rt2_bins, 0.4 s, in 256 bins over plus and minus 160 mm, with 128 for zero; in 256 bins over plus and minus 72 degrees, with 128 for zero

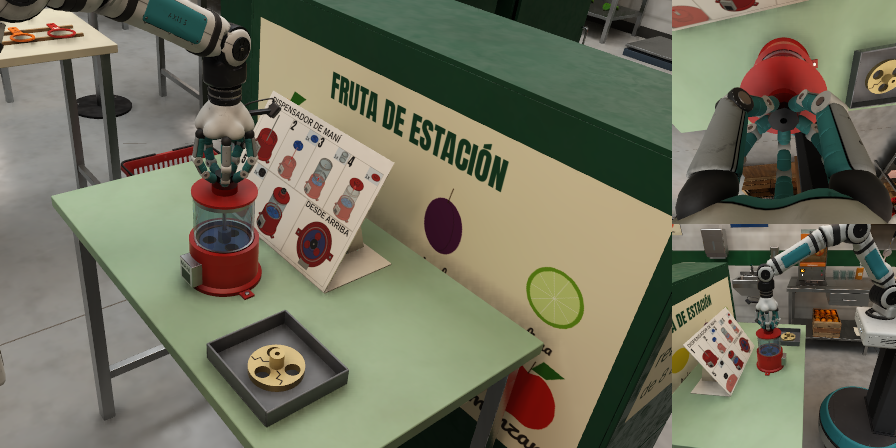R 617 198 237, 0 0 -100, -85 -52 0, 29, tips 0 -23 146, 21 -7 146, 12 18 146, -13 19 146, -21 -6 147. Camera 130 -802 843, 51 67 -54, 83 -56 9

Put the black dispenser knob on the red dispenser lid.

0 129 128 130 128 128 129 205 129 107 141 156 114 148 144 156 152 112 156 151 96 117 152
